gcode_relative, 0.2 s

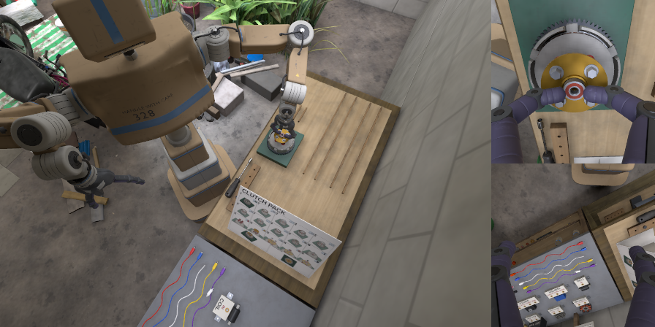R 340 -228 1274, 0 0 -100, 0 100 0, 126, tips 0 -74 146, 0 74 147. L 289 428 957, 0 -1 -100, 87 50 0, 17, tips 0 18 130, 0 -15 130. Base. Camera 715 34 1961, -35 16 -92, 49 87 -4

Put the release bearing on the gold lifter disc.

T2 G91 G1 X0.0 Y0.0 Z0.0 A0.0 B0.0 C0.0 S21.7
T2 M100 (thumb) 0.0 7.8 1.9
T2 M100 (index) 0.0 -10.4 3.4
